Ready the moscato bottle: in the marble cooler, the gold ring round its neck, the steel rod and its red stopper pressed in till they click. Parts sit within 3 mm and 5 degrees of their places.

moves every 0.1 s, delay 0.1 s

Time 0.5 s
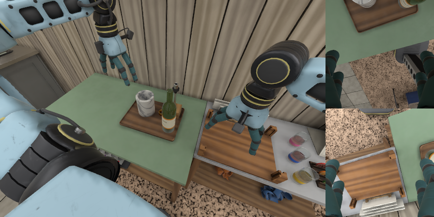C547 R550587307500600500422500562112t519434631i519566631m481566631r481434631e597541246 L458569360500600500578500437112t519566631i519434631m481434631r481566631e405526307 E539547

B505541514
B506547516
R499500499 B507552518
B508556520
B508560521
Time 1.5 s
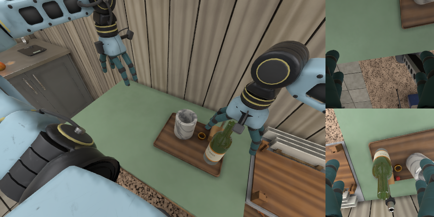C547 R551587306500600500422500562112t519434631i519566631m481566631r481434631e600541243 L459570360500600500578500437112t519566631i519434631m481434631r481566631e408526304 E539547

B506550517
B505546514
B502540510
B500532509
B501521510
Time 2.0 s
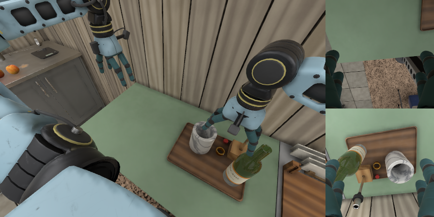C547 R546587305499600500422500562112t519434631i519566631m481566631r481434631e589540245 L455570359499600499578500438112t519566631i519434631m481434631r481566631e396526302 E539547

B502511507
hold
hold
hold
hold
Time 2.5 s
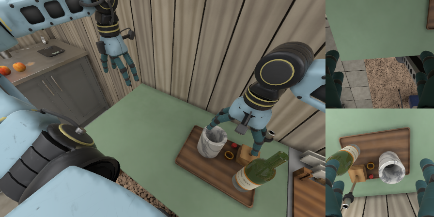C547 R552587306499600500422500563112t519434631i519566631m481566631r481434631e596541245 L460570359499600500578501437112t519566631i519434631m481434631r481566631e404526306 E539547

R488497499
hold
hold
hold
hold
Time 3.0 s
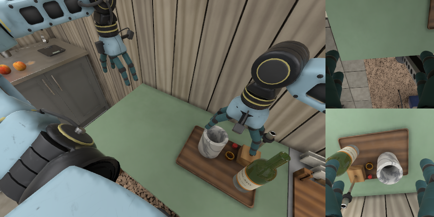C547 R551587306500600500422500563112t519434631i519566631m481566631r481434631e598541246 L459570360500600500578500437112t519566631i519434631m481434631r481566631e406526306 E539547

hold
hold
hold
hold
R502504498e500504500 L502503498e501504501
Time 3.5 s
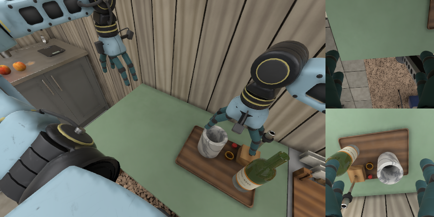C547 R551587306500600500422500562112t519434631i519566631m481566631r481434631e597541246 L459570360500600500578500437112t519566631i519434631m481434631r481566631e405526306 E539547

R501511498e499512501 L501510498e501512501
R500520498e499521501 L500520498e500521501
R499527499e499527501 L499528498e500527501
R500532499e500530501 L499532498e500529501
R500532499e500530501 L500532498e500529501
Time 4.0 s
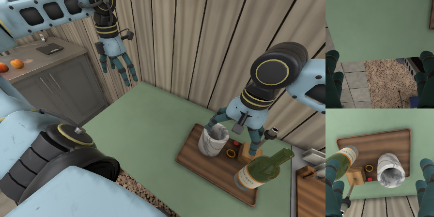C547 R550587306500600500422500562112t519434631i519566631m481566631r481434631e597541246 L459571360500600500578500437112t519566631i519434631m481434631r481566631e405526306 E539547

R501529498e500529500 L501528498e500528501
R500522498e499525500 L501521498e501526501
R500513498e499517500 L500512498e502519502
hold
hold
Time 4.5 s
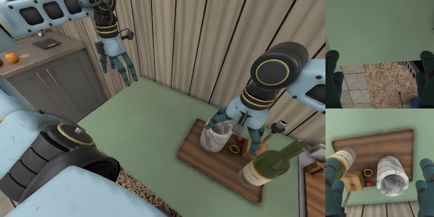C547 R550587306500600500422500562112t519434631i519566631m481566631r481434631e597541246 L459570360500600500578500437112t519566631i519434631m481434631r481566631e405526306 E539547

hold
E499500
E485499
E457497
E422495
E391493
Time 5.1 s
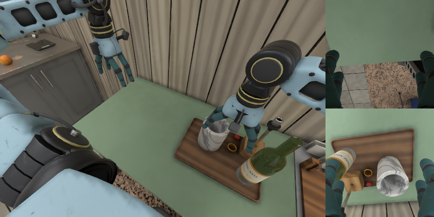C547 R548587308500600500420500560112t519434631i519566631m481566631r481434631e597541249 L455570359500600500580500440112t519566631i519434631m481434631r481566631e403526304 E538547

E371492
E367492
E379493
E407494
E444497
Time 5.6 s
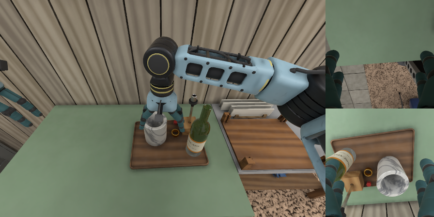C545 R493588321500600500400500500112t519434631i519566631m481566631r481434631e567542303 L388571306500600500600500500112t519566631i519434631m481434631r481566631e380527231 E501544

hold
hold
hold
hold
hold
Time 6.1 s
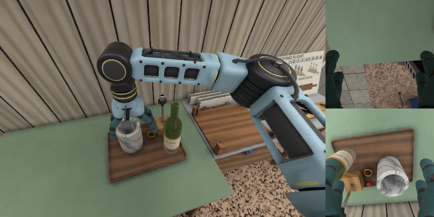C544 R476588318500600500402500481112t519434631i519566631m481566631r481434631e552542314 L376571283500600500598500519112t519566631i519434631m481434631r481566631e382527207 E490544

hold
R508498498508502499500t500507500i500493500m500493500r500507500
R514497498516504497500t500512500i500488500m500488500r500512500
R522495497526506495500t500511500i500489500m500489500r500511500
R526494497532508495500t500511500i500489500m500489500r500511500
R529494497536509495500t500511500i500489500m500489500r500511500
R529495497537509496500t500511500i500489500m500489500r500511500e501472490
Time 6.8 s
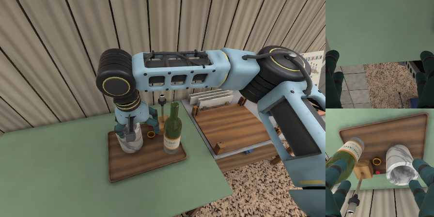C544 R481587318504598520401507486093t519446631i519555632m481555632r481445632e556536313 L376571283500600500598500519112t519566631i519434631m481434631r481566631e382527207 E490544

R529495497537508497500t500511500i500489500m500489500r500510500e495464485
R529495497537508497500t500511500i500490500m500490500r500510500e489457480
R530495497537507498500t500511500i500489500m500489500r500511500e480450471
R530496498538506498500t500505500i500490500m500490500r500510500e469451465
R530498500538506499500t500504499i500496499m500496499r500504499e461464468
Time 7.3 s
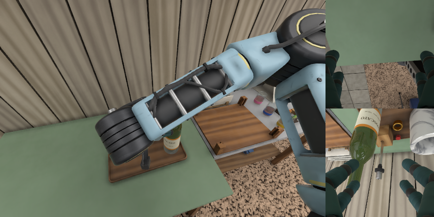C544 R494584319514569571401513507057t519465632i519538632m481538632r481462632e554521306 L376571283500600500598500519112t519566631i519434631m481434631r481566631e382527207 E490544

R529501503538505500500t500501499e454483477
R526508508537505500500t500507499i500492499m500492499r500508499e447503486
R521515513536503501500t500501500i500499500m500499500r500501500
R515519515531502501500t500506500i500490499m500490499r500510499
R509518514524501501500t500498500i500501500m500501500r500499500e453527493
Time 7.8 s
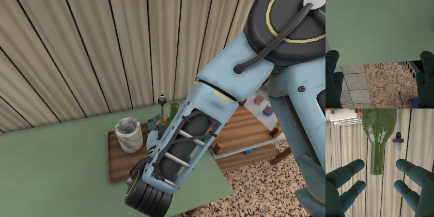C544 R506585322520522596402505519043t519471631i519530631m481530631r481470631e535514297 L376571283500600500598500519112t519566631i519434631m481434631r481566631e382527208 E490544

R505512509515500500500e469518494
R503506504e483509495
hold
hold
hold
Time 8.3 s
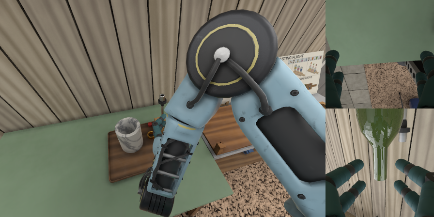C544 R508589326520500598402500520045t519469631i519530631m481530631r481469631e523521295 L376571283500600500598500519112t519566631i519434631m481434631r481566631e382527207 E490544

hold
hold
hold
R502499499
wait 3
R503500506
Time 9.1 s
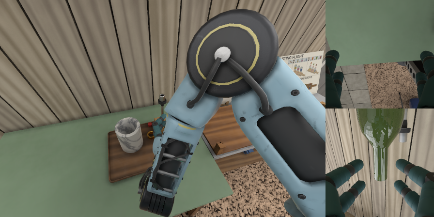C544 R508589326520500598402500520045t519469631i519531631m481531631r481469631e523521295 L376571283500600500598500519112t519566631i519434631m481434631r481566631e382527207 E490544

R504500514
R506500521
R506500523
R506500522
R505500518
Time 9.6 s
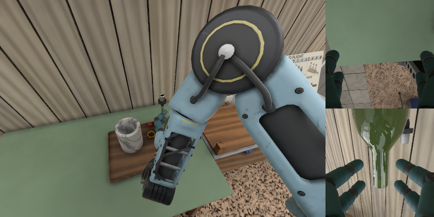C544 R509589332520500598402500520045t519469631i519531631m481531631r481469631e525520296 L376571283500600500598500519112t519566631i519434631m481434631r481566631e382527207 E490544

R504500512
hold
hold
Rt500505500i500494500m500494500r500506500
Rt500511500i500488500m500488500r500512500
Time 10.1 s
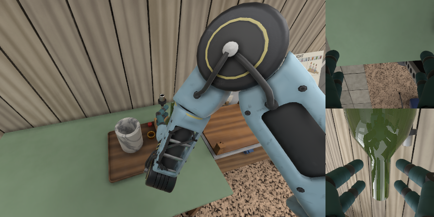C544 R510590338520500598402500520045t519469631i519531631m481531631r481469631e526519297 L376571283500600500598500519112t519566631i519434631m481434631r481566631e382527207 E490544

Rt500511500
Rt500511500i500488500m500488500r500512500
Rt500501500i500496499m500496499r500504499
Rt500513494i500477490m500477490r500521490
Rt500524487i500461476m500461476r500537477
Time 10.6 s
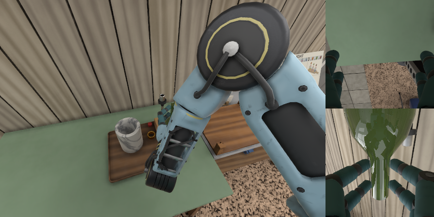C544 R510590338520500598402500520026t519480631i519521632m481521632r481480631e527519297 L376571283500600500598500519112t519566631i519434631m481434631r481566631e382527207 E490544

Rt500530483i500456469m500456469r500543470
Rt500528485
hold
hold
R500484498
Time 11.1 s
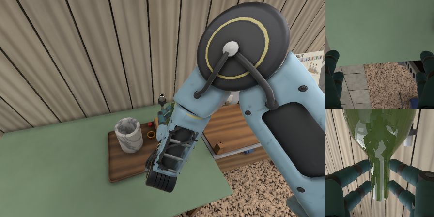C544 R510590338520500598402500520022t519482629i519519630m481519630r481482630e526519296 L376571283500600500598500519112t519566631i519434631m481434631r481566631e382527207 E490544

R498469499500499500500
R490452500500495500500e523462480
R480444501500490501500e528459474
R471442502501485501500e530461473
R466444503500483501500e532467474
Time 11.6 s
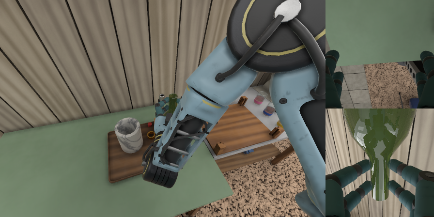C544 R508580337517501599401501517022t519482629i519519630m481519630r481482630e533509291 L376571282500600500598500519112t519566631i519434631m481434631r481566631e382527206 E490544

R462448504500481500500e532474479
R460451504500481500500e535485491
R459458504501483500500e527494499
R458466504501485501500e514499501
R457476504501488501500e498502501
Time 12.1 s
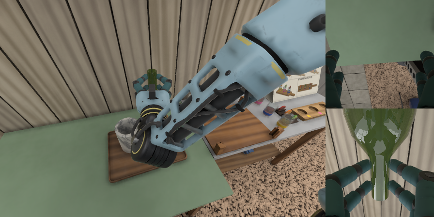C544 R490557340490502599401500490022t519482629i519519630m481519630r481482630e547499284 L376571283500600500598500519112t519566631i519434631m481434631r481566631e382527207 E490544

R456484504501490501500e486504502
R456492504501492500500e477508504
R457497504501494500500e473511505
R460500504501495501500e472513505
R466501503501496501500
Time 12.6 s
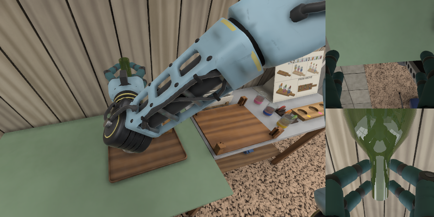C544 R471551342477501597403500477022t519482629i519519630m481519630r481482630e542501285 L376571283500600500598500519112t519566631i519434631m481434631r481566631e382527207 E490544

R478500501
hold
hold
hold
R502498499
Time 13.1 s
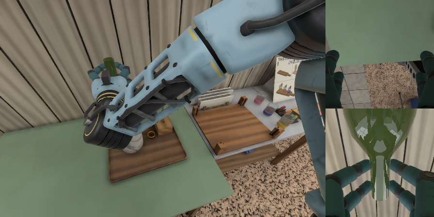C544 R461552343474500596404500474022t519482629i519519630m481519630r481482630e536504286 L376571282500600500598500519112t519566631i519434631m481434631r481566631e383527207 E490544

hold
R501500499501500500500
R500503500
R501507500502500500500
R501510500501500500500
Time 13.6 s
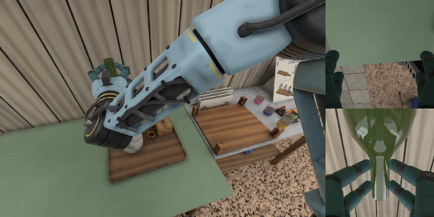C544 R461552343473500596404500473022t519482629i519519630m481519630r481482630e536504286 L376571283500600500598500519112t519566631i519434631m481434631r481566631e382527207 E490544

R502515499
R501522498e492517514
R501532498e491526523
R502540498e492537531
R502546499e492544533
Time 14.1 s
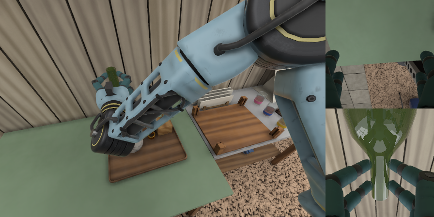C544 R461561343473499596404501473021t519482629i519519630m481519630r481482630e532509291 L376571283500600500598500519112t519566631i519434631m481434631r481566631e382527207 E490544

R502549499t500526487i500457469m500457469r500541473e493550532
R502545498e495549528
R502538498e497544522
R502526497e499532515
R502514498
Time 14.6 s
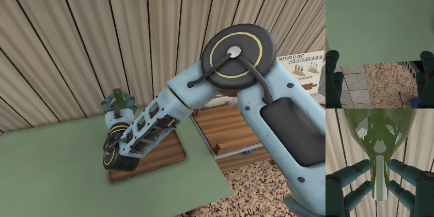C544 R461581343474499596404500474022t519482629i519519630m481519630r481482630e530528303 L376571282500600500598500519112t519566631i519434631m481434631r481566631e382527206 E490544

hold
hold
hold
hold
hold
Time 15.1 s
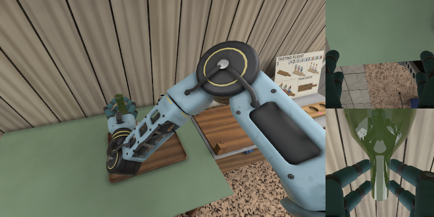C544 R461585343473499596404501473022t519482629i519519630m481519630r481482630e530533305 L376571282500600500598500519112t519566631i519434631m481434631r481566631e382527207 E490544

R502496498
hold
hold
hold
hold
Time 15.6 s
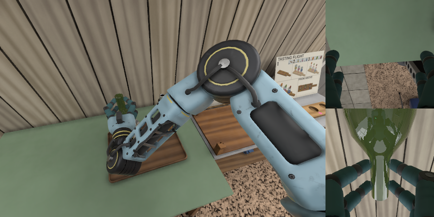C544 R461585343473500596404501473022t519482629i519519630m481519630r481482630e530533305 L376571282500600500598500519112t519566631i519434631m481434631r481566631e382527207 E490544

R501499498
R501502498
R501504498
R501503499
R501502499t500520491i500465479m500465479r500533482
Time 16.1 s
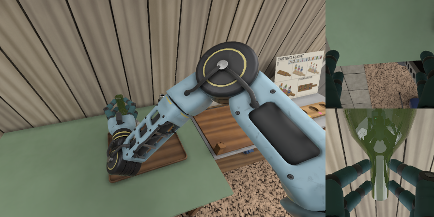C544 R461586343473500596404501473022t519482629i519519630m481519630r481482630e529534305 L376571282500600500598500519112t519566631i519434631m481434631r481566631e382527207 E490544

Rt500507498i500487495m500487495r500512496
Rt500499500i500501500m500501500r500499500
Rt500497500i500503500m500503500r500497500
hold
hold
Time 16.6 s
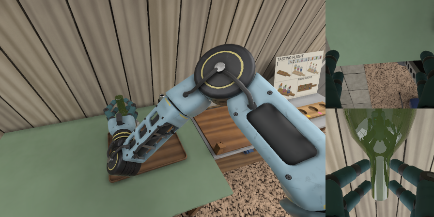C544 R460586343473499596404500473026t519479629i519522631m481522631r481479630e529534306 L376571283500600500598500519112t519566631i519434631m481434631r481566631e382527207 E490544

Ri500501500m500501500
hold
hold
R505498485t500493501i500507500m500507500r500493500
R510496471499500498500t500492501
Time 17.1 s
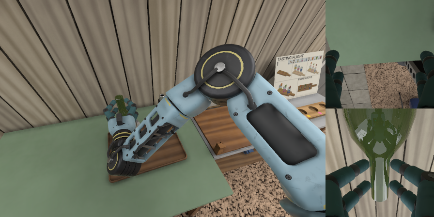C544 R460586343473499596404501473029t519478629i519523631m481523631r481478630e529534306 L376571283500600500598500519112t519566631i519434631m481434631r481566631e382527207 E490544

R515495462495499491500t500490501i500510500m500510500r500489500
R518494464490497482500t500493501r500492501e514476496
R520495474485494474500
R519496484481492470500m500503500
R519497491480489468500
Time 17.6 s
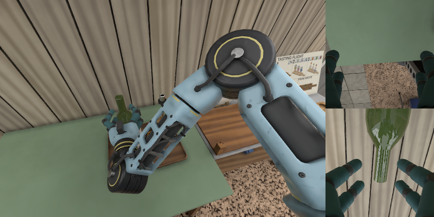C544 R465585332472510595405511471049t519467631i519533631m481532631r481467631e533528305 L376571283500600500598500519112t519566631i519434631m481434631r481566631e382527207 E490544

R518497493479486468500
R517499496480482469500
R516502498479480470500t500499500
R515506503480477472500
R515509508479475474500
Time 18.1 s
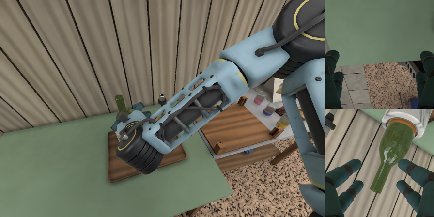C544 R473586328469553579429542444052t519466631i519534631m481534631r481466631e553517304 L376571283500600500598500519112t519566631i519434631m481434631r481566631e382527207 E490544

R514514514480473477500
R513518520480472479500
R511524526480469482500
R510529531480468484500
R509535536480467487500
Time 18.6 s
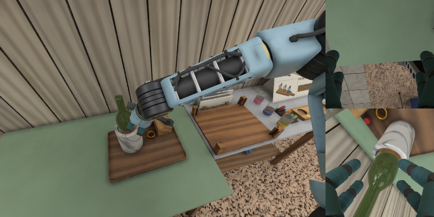C544 R478593334469583546473538412053t519465631i519534631m481535631r481466631e567519305 L376571283500600500598500519112t519566631i519434631m481434631r481566631e382527207 E490544

R508541537481467489500
R507547534484470493500
R505551527488476496500e485549516
R503554519492484499500e483541511
R502555512
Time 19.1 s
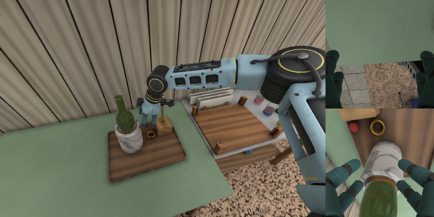C544 R481612348470595507520513403053t519465631i519534631m481535631r481466631e565540313 L376571283500600500598500519112t519566631i519434631m481434631r481566631e382527207 E490544

R501556507
R500555505501499500500
R500550504
R500540503e487523501
R500525501
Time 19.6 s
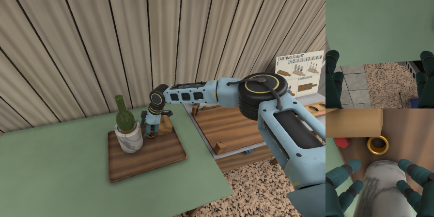C544 R481633352470595501527509404053t519465631i519534631m481535631r481466631e559555316 L376571283500600500598500519112t519566631i519434631m481434631r481566631e382527207 E490544

hold
hold
hold
hold
hold
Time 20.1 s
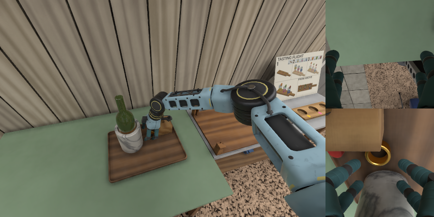C544 R481642353470595502527510404053t519465631i519534631m481535631r481466631e557558316 L376571283500600500598500519112t519566631i519434631m481434631r481566631e382527207 E490544

hold
R500500500
hold
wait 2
R501506500500500499500
R501513501500501499500
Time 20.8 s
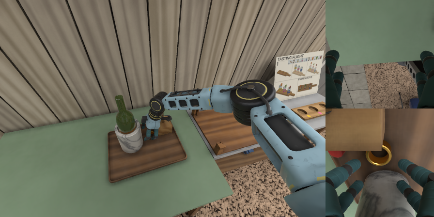C544 R480642353470595502527510404053t519465631i519534631m481535631r481466631e557558316 L376571283500600500598500519112t519566631i519434631m481434631r481566631e382527207 E490544

R500517502501501499500
R500516502501501499500
R500510501501501499500
R501505500
hold
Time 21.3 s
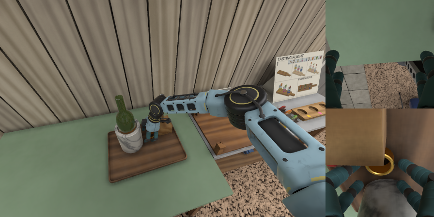C544 R480648354472596502526510404053t519465631i519534631m481535631r481466631e554562315 L376571283500600500598500519112t519566631i519434631m481434631r481566631e382527207 E490544

Rt500506500i500494501m500494501r500506500
Rt500512500i500488501m500488501r500512500
Rt500512500i500488500m500488500r500512500
Rt500512500i500488500m500487500r500512500
Rt500506498i500489497m500491497r500509497
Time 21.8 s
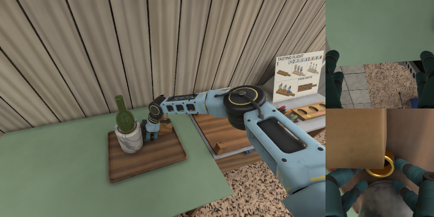C544 R480648354472596503526510404039t519473631i519528632m481528631r481472631e554562316 L376571283500600500598500519112t519566631i519434631m481434631r481566631e382527207 E490544

Rt500519492i500469487m500475488r500525488
Rt500530485i500454473m500463476r500537476
Rt500533484i500452469m500466476r500535476
Rt499535483i500449466m500474481r500526481
Rm500474482r500526482
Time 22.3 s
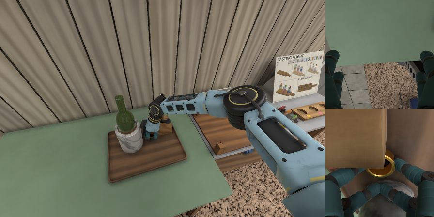C544 R480648354472596503526510404034t519476630i519526632m481505624r481495624e554562316 L376571283500600500598500519112t519566631i519434631m481434631r481566631e382527207 E490544

hold
hold
R501484499
R501467499e507479501
R501446500e510469501
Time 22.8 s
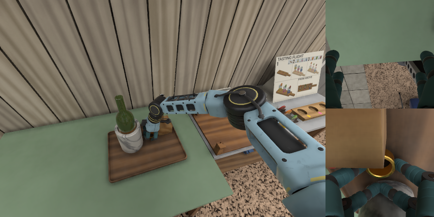C544 R480647354472596503526510404034t518476630i519526632m481505625r481495625e554562316 L376571283500600500598500519112t519566631i519434631m481434631r481566631e382527207 E490544

R501434499e510464500
R501425499e511464498
R501422499e509463496
R501421499e507465494
R501421499e503466493
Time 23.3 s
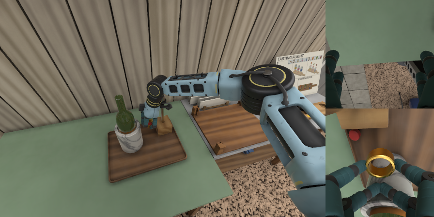C544 R480620354472596504525511404034t518476630i519526632m481505625r481495625e560546315 L376571283500600500598500519112t519566631i519434631m481434631r481566631e382527207 E490544

R501421499e501469492
R501421499e497470492
R500420499e493472491
R497422497e488473490
R484430490e476476490
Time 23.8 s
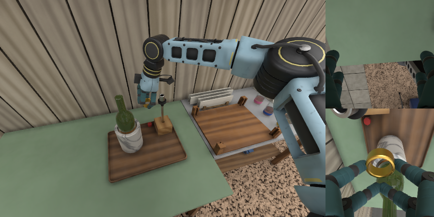C544 R480587354472596503525511404034t518476630i519526632m481505625r481495625e561532312 L376571283500600500598500519112t519566631i519434631m481434631r481566631e382527207 E490544

R468442482e465480490
R452462475t501534484i499449466e454486490
R444481471i499449466e451493490
R451497474i499449466e458499492
R465505480i498449466
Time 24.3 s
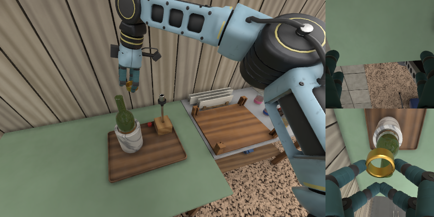C544 R468566349473596503526510404034t518476630i519526632m481505625r481495625e546524307 L376571283500600500598500519112t519566631i519434631m481434631r481566631e382527207 E490544

R482506489i498449466
Ri498449466
Ri498449465
Ri498449465
Ri498449465
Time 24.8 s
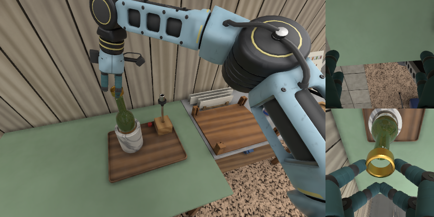C544 R457567343472596503526510404034t518476630i519526632m481505625r481495625e539525306 L376571283500600500598500519112t519566631i519434631m481434631r481566631e382527207 E490544

Ri498449465
R501502500498500499500i498449465
R501507501495500497500i498449465
R500511501494500497500i498449465
R500513500i498449465
